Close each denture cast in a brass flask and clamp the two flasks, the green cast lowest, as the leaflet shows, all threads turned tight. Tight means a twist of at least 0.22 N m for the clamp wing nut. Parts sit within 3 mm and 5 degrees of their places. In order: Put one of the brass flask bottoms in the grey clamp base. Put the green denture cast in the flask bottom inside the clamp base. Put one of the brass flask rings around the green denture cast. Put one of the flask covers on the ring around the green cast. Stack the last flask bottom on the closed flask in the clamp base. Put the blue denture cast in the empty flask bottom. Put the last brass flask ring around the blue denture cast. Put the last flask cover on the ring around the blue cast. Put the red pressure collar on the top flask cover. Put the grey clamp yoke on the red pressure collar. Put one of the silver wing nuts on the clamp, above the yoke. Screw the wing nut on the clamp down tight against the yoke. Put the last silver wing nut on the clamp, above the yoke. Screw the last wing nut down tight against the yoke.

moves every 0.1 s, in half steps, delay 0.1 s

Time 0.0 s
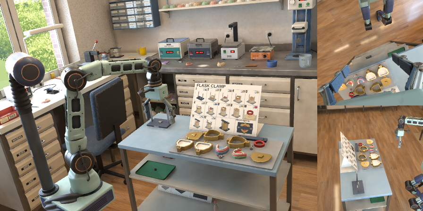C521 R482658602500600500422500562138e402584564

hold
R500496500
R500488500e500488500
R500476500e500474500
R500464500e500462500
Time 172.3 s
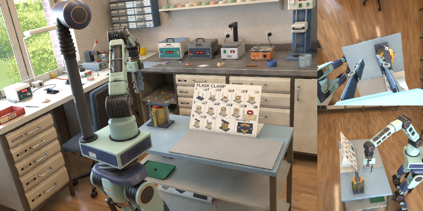C521 R448656733500600500548500588046e442560649

hold
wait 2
R501502502
hold
hold
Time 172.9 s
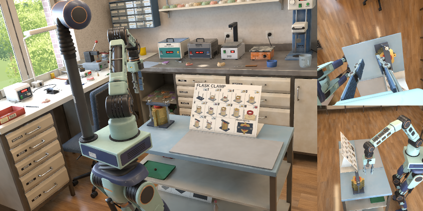C521 R448656733500600500548500588046e442560649

hold
hold
hold
hold
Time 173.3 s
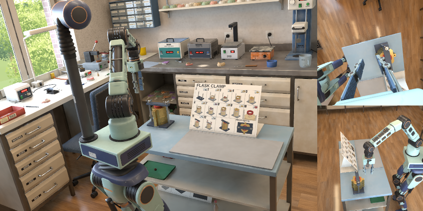C521 R448656733500600500548500588046e442560649

hold
hold
hold
hold
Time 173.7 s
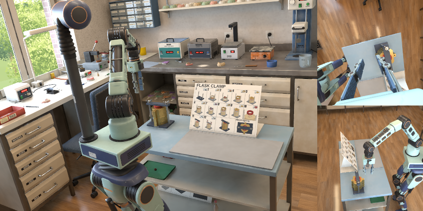C521 R448656733500600500548500588046e442560649

done
